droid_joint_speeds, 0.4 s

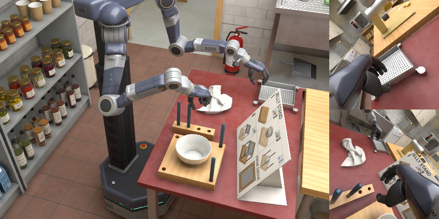R joints 62 36 -67 108 62 -80 -32, 451 -148 204, 7 10 -99, 56 82 12, 36, tips 15 21 124, 24 72 125, 6 72 125, -10 41 65, -21 39 59. L joints 42 19 -36 82 6 -45 7, 593 315 85, 26 5 -97, -95 -18 -26, 32, tips 15 -23 124, 21 -71 125, 5 -70 125, -12 -71 121, -28 -73 109. Torso joints 730. Base. Camera 916 -1296 1205, -37 67 -64, 88 48 0

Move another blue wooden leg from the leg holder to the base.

[0.44, -0.39, -0.33, 0.44, -0.24, -0.18, 0.01, 0.63, 0.000, 0.000, 0.000, 0.000, 0.000, 0.000, 0.000, 0.000, 0.000, 0.000, -0.002, 0.003, 0.000, 0.000, 0.000, 0.00, 0.00, 0.00, -0.01, 0.00, 0.00, 0.00, 0.67, 0.000, 0.000, 0.000, 0.000, 0.000, 0.000, 0.000, 0.000, 0.000, 0.000, 0.000, 0.000, 0.000, 0.000, 0.000, 0.001, 0.000, 0.000, 0.000]
